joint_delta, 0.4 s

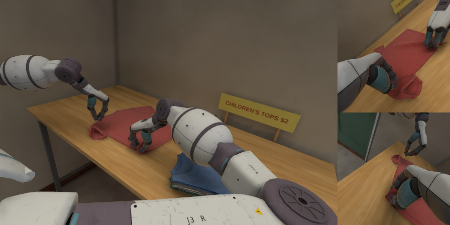R joints 115 53 -82 114 101 -58 -29, 654 -89 819, 0 2 -100, 11 99 2, 17, tips 23 47 149, 29 82 153, 6 88 153. L joints 115 60 -72 124 70 -76 43, 670 180 878, -11 2 -99, -93 36 11, 0, tips 19 -51 152, 30 -65 155, 6 -64 155. Torso joints 275. Base. Camera 126 -459 1321, 81 38 -44, 47 -88 9

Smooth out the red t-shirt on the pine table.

R499516499515477514542508t499492504i500503501m500498501 L500500500499500500500501t501500500i500501500m500501500 B500500500
